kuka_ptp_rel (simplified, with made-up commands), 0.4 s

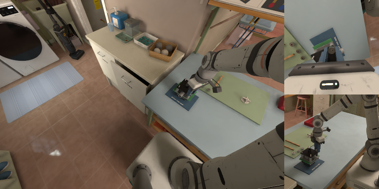R joints -32 10 122 0 49 143, 404 214 129, 0 -1 -100, -94 35 0, 24. Torso joints 489. Base. Camera -27 197 626, 38 37 -85, 69 -72 0

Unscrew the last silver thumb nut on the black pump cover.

PTP_REL {A1 0.26, A2 -0.52, A3 -0.33, A4 0.43, A5 0.84, A6 -33.10}
GRIP(17.7)
